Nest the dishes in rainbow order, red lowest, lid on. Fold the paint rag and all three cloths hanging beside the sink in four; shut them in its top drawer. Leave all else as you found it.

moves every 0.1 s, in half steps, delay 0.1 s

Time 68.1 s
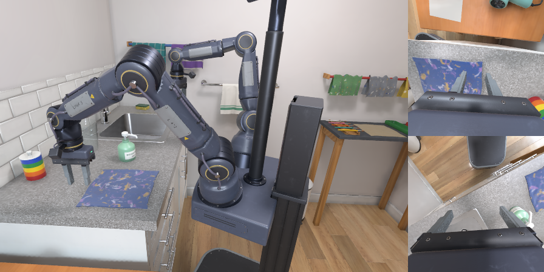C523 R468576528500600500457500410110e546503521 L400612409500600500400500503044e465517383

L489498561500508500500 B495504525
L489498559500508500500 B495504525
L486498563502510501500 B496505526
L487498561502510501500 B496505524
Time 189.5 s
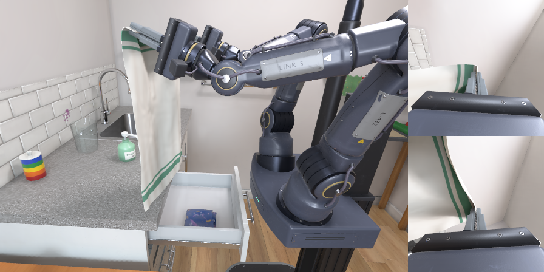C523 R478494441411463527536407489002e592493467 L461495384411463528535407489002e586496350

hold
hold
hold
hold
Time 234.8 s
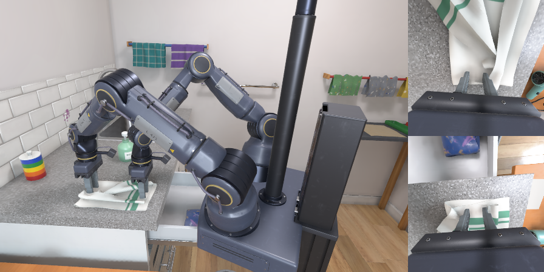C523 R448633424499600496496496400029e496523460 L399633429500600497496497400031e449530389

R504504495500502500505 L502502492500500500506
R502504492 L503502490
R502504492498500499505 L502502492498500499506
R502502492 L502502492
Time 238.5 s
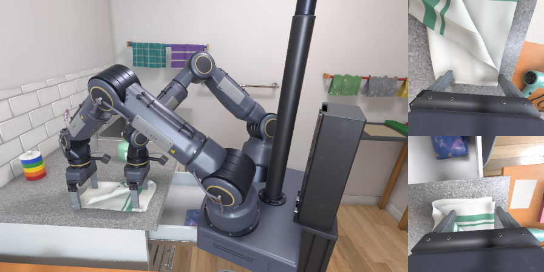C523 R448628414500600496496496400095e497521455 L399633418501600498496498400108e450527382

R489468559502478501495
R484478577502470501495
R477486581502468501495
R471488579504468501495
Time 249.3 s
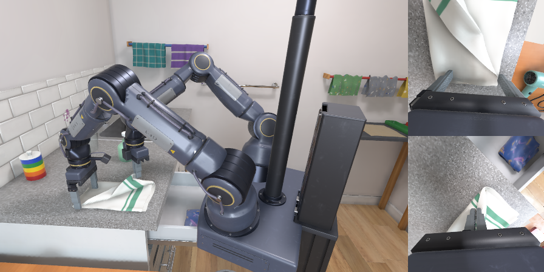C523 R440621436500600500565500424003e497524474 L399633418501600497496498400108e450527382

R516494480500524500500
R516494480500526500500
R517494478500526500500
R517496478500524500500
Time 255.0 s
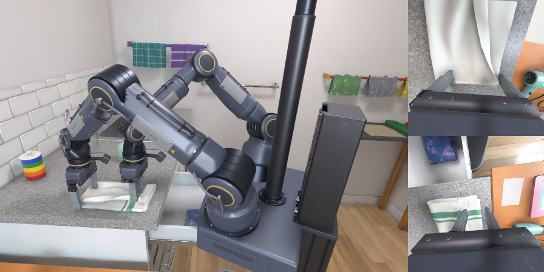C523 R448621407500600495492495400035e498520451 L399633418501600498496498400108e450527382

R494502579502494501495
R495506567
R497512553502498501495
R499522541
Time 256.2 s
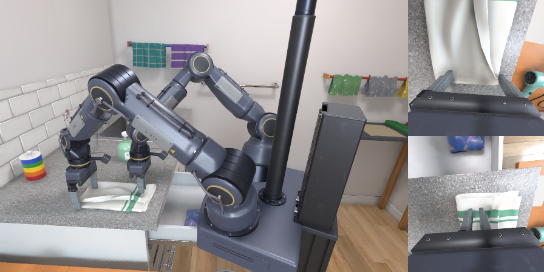C523 R446633428500600496495496400014e496523464 L399633418501600498496498400108e450527382

R502502501
R502500501500500500497
hold
hold
R502500501500500500508
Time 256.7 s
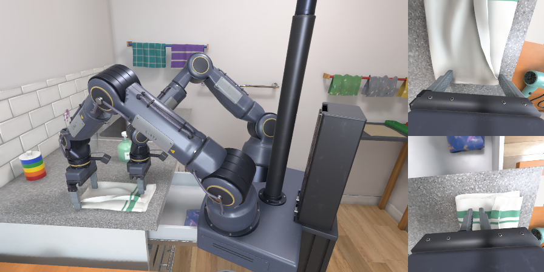C523 R446633428500600496495496400014e495523463 L399633418501600498496498400108e450527382

hold
hold
R502500501500500500508
hold
hold
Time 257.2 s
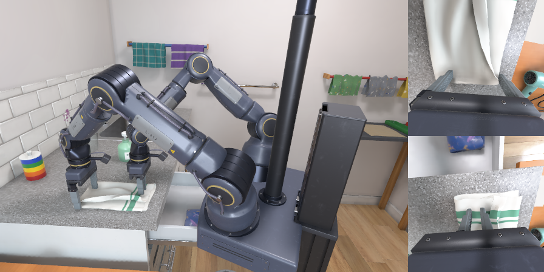C523 R445633428500600496495496400019e495524463 L399633418501600498496498400108e450527382

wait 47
R502500499500500500506
R503500497
R502500492499500502512
R502500492
R502500492500500500518
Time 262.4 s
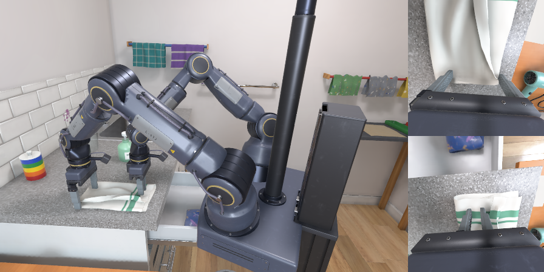C523 R446633427499600496495496400022e495524463 L399633418501600498496498400108e450527382

R502500494
R502500494500500500506
R502500492
R502500492498500499506
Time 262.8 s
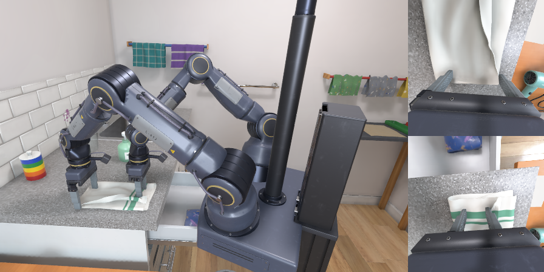C523 R445633426500600497495497400044e495524462 L399633418501600498496498400108e450527382

R502500492
R502500494500500500506
R502500492
R502500494500500500506
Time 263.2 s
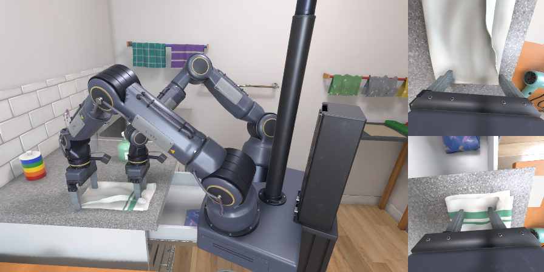C523 R445633424500600497495497400056e495524461 L399633418501600498496498400108e450527382

R502500494
R502500494499500502506
R502500492
R502500492498500499506
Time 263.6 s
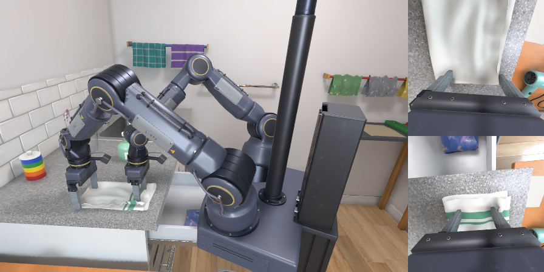C523 R445633423500600497495497400068e495524460 L399633418501600498496498400108e450527382

R502500492498500499500
R502500494500500500506
R502500492
R502500494498500501506
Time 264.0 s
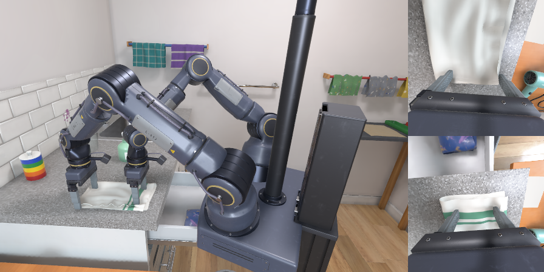C523 R445633421500600497496497400080e495524459 L399633418501600498496498400108e450527382

R502500492498500501500
R502500494500500500506
R500500492
R502500494498500499506
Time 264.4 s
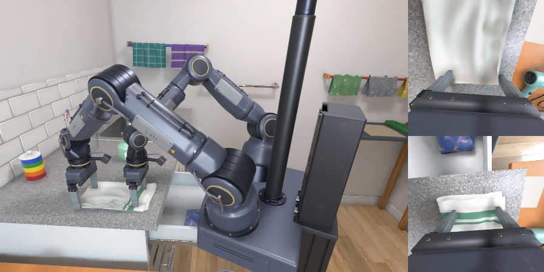C523 R445633420500600497496497400092e495524458 L399633418501600498496498400108e450527382

R502500492
R502500494499500502506
R502500492
R502500492498500499506
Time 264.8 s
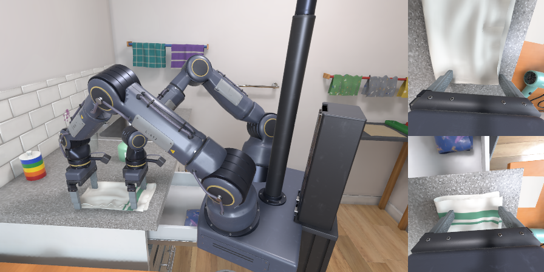C523 R445633419500600497496497400104e494525457 L399633418501600498496498400108e450527382

R502500492498500499500
R502500494
R502500492
hold
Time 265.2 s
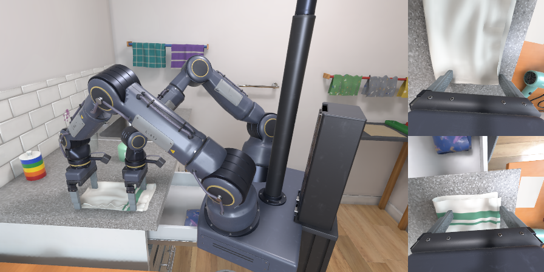C523 R445633417500600497496497400110e494525456 L399633418501600498496498400108e450527382

hold
hold
R502492499 L502492501498500501497
R502482499498500499495 L502484501498500501495
R504472501 L503474503
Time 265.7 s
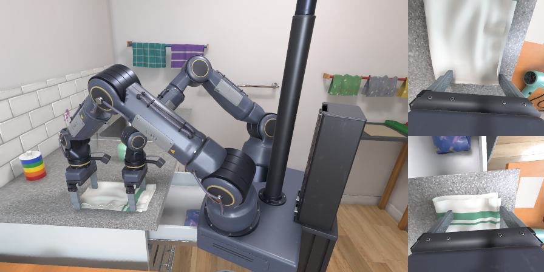C523 R445633417500600497496497400110e494525455 L399633418500600497496497400108e450527382

R503470505 L505468505
R505478512 L509476513500500500495
R507486521498500501495 L509486519498500499495
R507494525 L511494526498500499495
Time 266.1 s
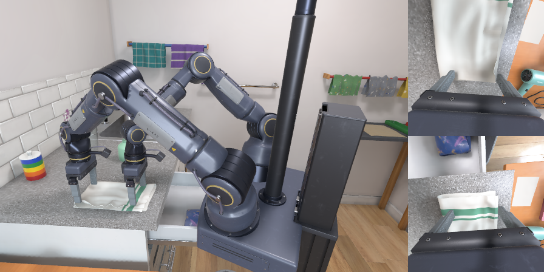C523 R445628417500600496496496400105e496522457 L399628418500600496496496400100e452524382

R506498529498500501495 L513496529498500501495
R506500529496500499500 L513498529496500501495
R508500529496500499495 L513500529496500501495
R508500529 L513500529498500499495
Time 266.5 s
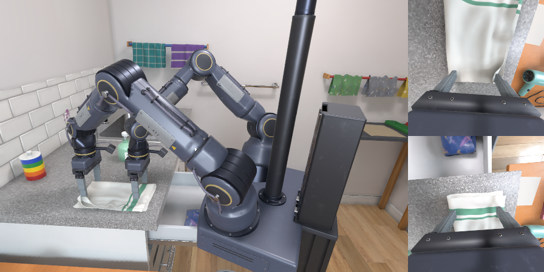C523 R446627423500600494496494400095e498521462 L401627424500600494496494400090e453525387

R508500529498500501495 L513498527498500499495
R510500530 L513498529498500501495
R508500529496500501495 L515500529496500501495e499512518
R509502527 L513500527496500501495e497512518
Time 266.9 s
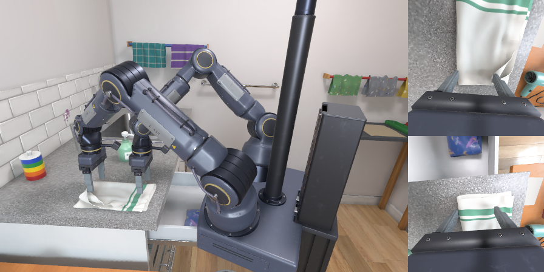C523 R447627429499600492496492400085e499519468 L403627430500600492496492400080e453526391

R506504524498500499495 L511502526498500499495e501510519
R505506518 L509504519500500500495
R505508512498500499495 L506508510500500500495
R503508505 L504508507500500500495
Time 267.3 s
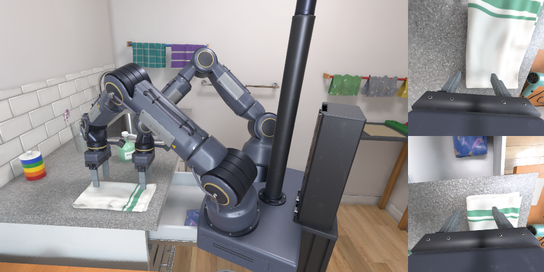C523 R449628434500599490496490401075e500519472 L405628436500600490496490401070e453527395

R501510502499500502495 L503512505500500500495
R501512502 L503512503499500502495
R504514501500500500495 L502514501499500502495
R504514501 L504512501500500500495
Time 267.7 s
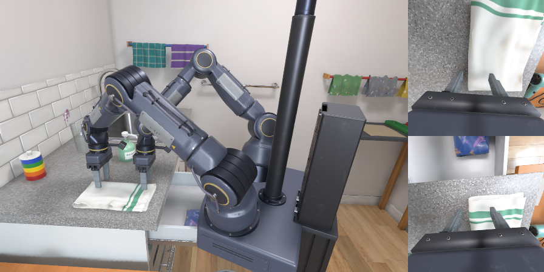C523 R449630435499599489496489401065e499520473 L406630437500600490496490401060e453529396

R502514501500500500495 L502514501500500500496
R502514501 L502512501
R502512501 L502512501
hold
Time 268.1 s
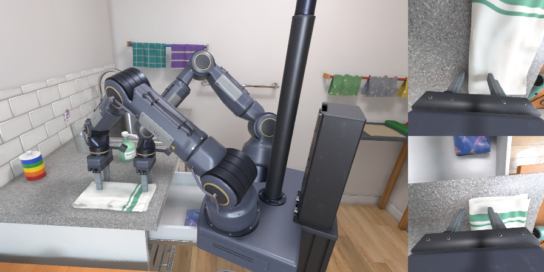C523 R449633436499599489496489401055e498522472 L406633437500600490496490401053e452530397

hold
R502508501498500499495 L502506499498500499496
R502506501
R502506494498500499495 L502504494498500499495
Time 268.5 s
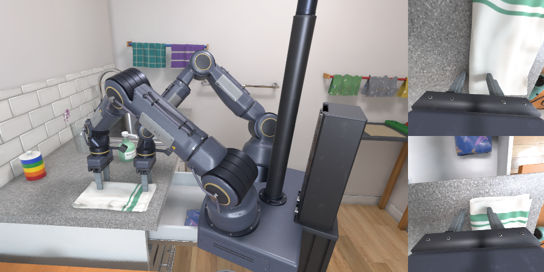C523 R449633436499600490496490401050e498522472 L406633437500600491496491401049e452531397

R503506490 L502504492
R502504486498500501495 L501504488498500499495
R502504484 L501502488
R502504484496500501495 L502502486498500499495
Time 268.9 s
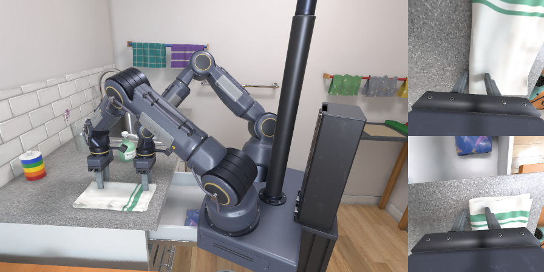C523 R449634436500600491496491400041e498522471 L406633437500600491495491401040e452530397

R502502484 L502502486
R502502486496500499495 L501502488498500499495
R501502488 L501500488
R501502488498500501495 L501500488498498499495
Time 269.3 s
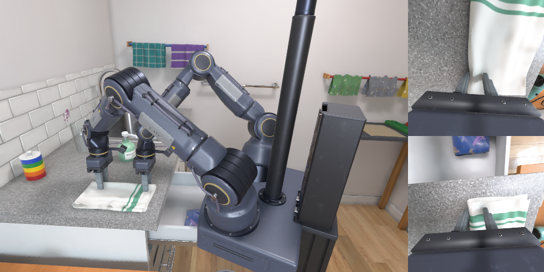C523 R449634434500600490496490401033e498522471 L406634436500600491495491401031e452530396

R501502488 L501500490
R503500490498500499495 L500500492499500502495
R502500492 L500500492
R502500492500500500495 L502498494500500500495
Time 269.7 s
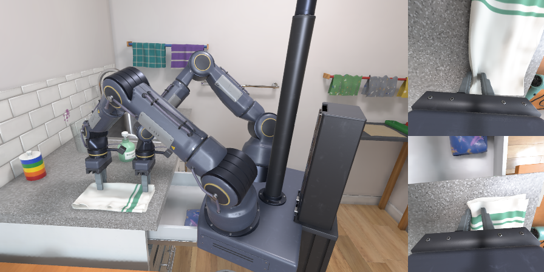C523 R449634432500599490496490401023e497522470 L406634434500600490496490401021e452529395

R502500492 L502498494
R502500494500500500495 L502500494500500500495
R502500494 L502500494
R503500497500500500496 L503500497500500500497
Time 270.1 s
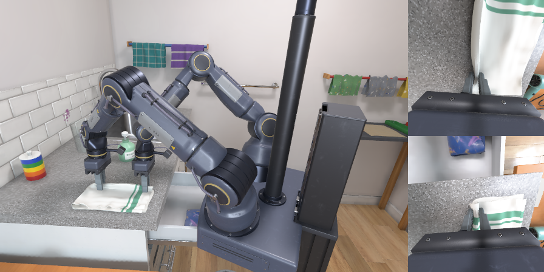C523 R448634431500599489496489401013e497522469 L406633432500600490496490401011e452529394

R502500499
R502500501500500500497 L502500499500500500497
hold
hold
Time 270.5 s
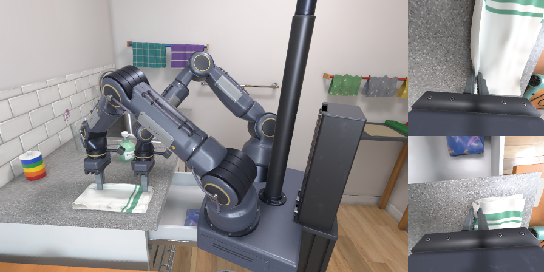C523 R448633431500599489495489401008e497522469 L406633432500600490496490401005e452529394

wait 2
L502504501500500500490
hold
L501502502
R502492501 L502496501
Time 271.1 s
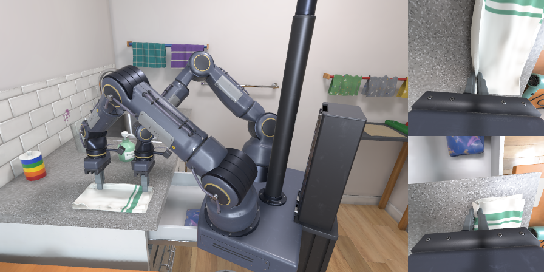C523 R448633431500599489495489401008e497522469 L406633432500599490496490401005e452529394

R502484499 L502488501
R503474497 L502478499
R503468497 L502470499
R502464499e512488510 L502464499
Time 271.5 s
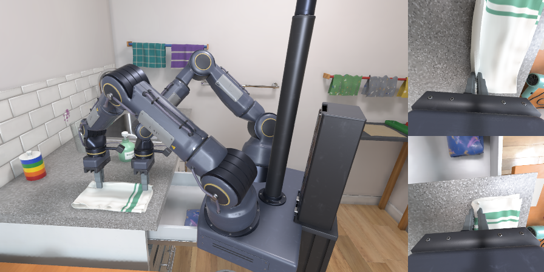C523 R448631430500599489495489401007e498521469 L405631432500600490496490401004e453527393

R502466499e512490510 L502466499
R502474499e509492505 L502470499
R501478496e508492502 L503476497
R502486499 L502486499
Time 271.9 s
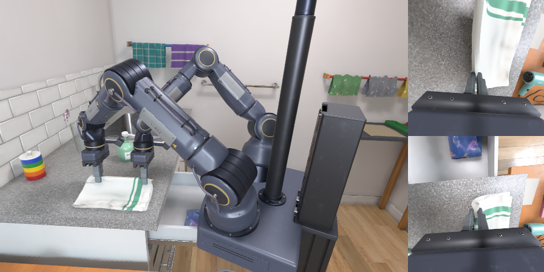C523 R448624430500599489495489401007e501518470 L405624431500600490496490401004e455524391

hold
hold
R502500501
hold
hold
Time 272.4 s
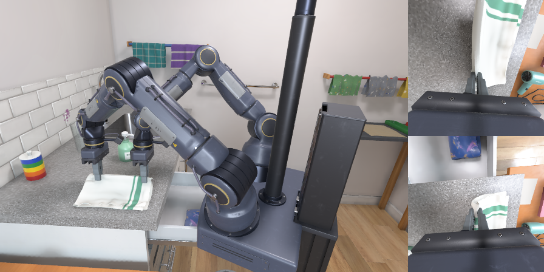C523 R448622430500599489495489401007e502518471 L405622431500600490496490401004e455523391

R502504501 L502504501499500502505
R501510502 L503510503
R503514505 L503514505
R503516505 L503516505
R503518505 L503516505
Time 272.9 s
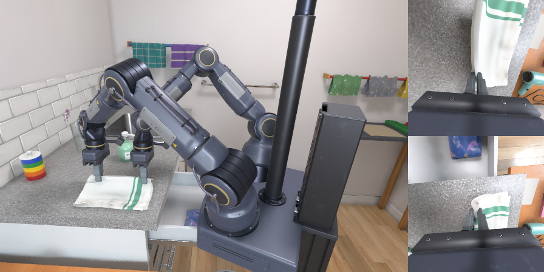C523 R448624430500599489495489401007e501518471 L406624431500600490496490401004e455524392

R503518505 L503518505
R503514505 L501514504
R503510503 L501510502
R504506501 L503506503
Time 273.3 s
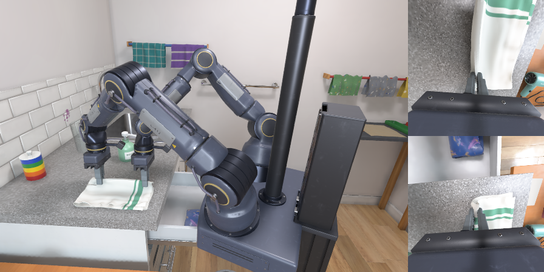C523 R448628431500599489495489401007e499520471 L405628433500600490496490401004e454526393

R502502501
hold
hold
hold
R503500503499500502503 L501498502500500500510
